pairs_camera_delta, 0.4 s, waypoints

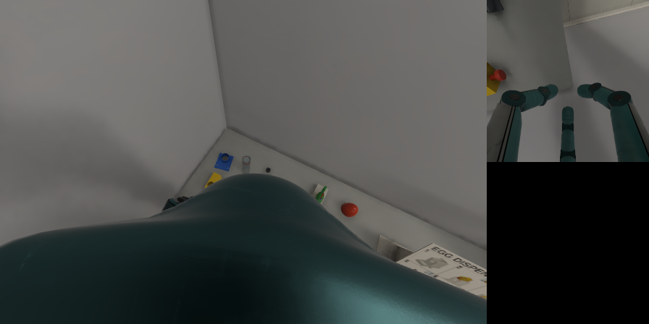R -254 217 761, -43 33 84, -86 14 -49, 33, tips 0 -25 153, 21 12 153, -21 12 153. Base. Camera 912, 0 -42 -91

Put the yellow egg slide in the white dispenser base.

position x=+51 y=-74 z=+36 rotation rx=+6.7 ry=+4.1 rz=-36.4 grip=+1 thumb thumb_x=+0 thumb_y=-1 thumb_z=-1 index index_x=+1 index_y=+0 index_z=+0 middle middle_x=-1 middle_y=+0 middle_z=+0 | base forward=+0 left=+0 turn_left=+0.0
